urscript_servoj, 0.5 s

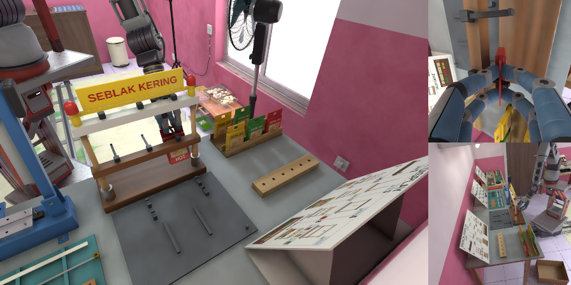R joints -13 44 118 -99 23 -39, 756 32 161, 43 -30 -85, -72 46 -52, 0, tips 18 -5 147, 18 8 147, -18 7 146, -18 -7 146. Torso joints 561. Base. Camera 1113 -426 572, -32 70 -64, 90 43 1
servoj([-0.2244, 0.7671, 2.0558, -1.7352, 0.4015, -0.6756])
rq_move(255)
set_thumb([0.018, -0.005, 0.147])
set_index([0.018, 0.008, 0.147])
set_middle([-0.018, 0.007, 0.146])
set_ring([-0.018, -0.007, 0.146])
set_torso([0.561])
set_base([0.000, 0.000, 0.0000])

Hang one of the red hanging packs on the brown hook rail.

servoj([-0.2269, 0.7750, 2.0599, -1.8103, 0.4280, -0.5967])
set_thumb([0.018, -0.006, 0.147])
set_index([0.018, 0.009, 0.147])
set_middle([-0.018, 0.008, 0.146])
set_ring([-0.018, -0.008, 0.146])
set_base([0.000, 0.000, 0.0001])
